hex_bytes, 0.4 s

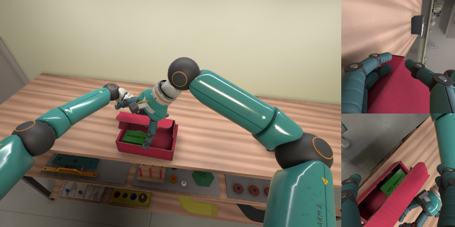R -93 383 335, -57 82 6, -57 -44 69, 126, tips 0 -75 145, 12 74 147, -12 74 146. L -4 499 486, 91 37 -20, 35 -93 -13, 22, tips 0 20 146, 12 -19 146, -12 -19 146. Base. Camera 578, 4 70 71, 100 -6 0

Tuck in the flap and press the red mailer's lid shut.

70293D6DA90C9858630008008008008008008008008008007FE8017D480F89B7C3D30800800800800800800800800800800800800
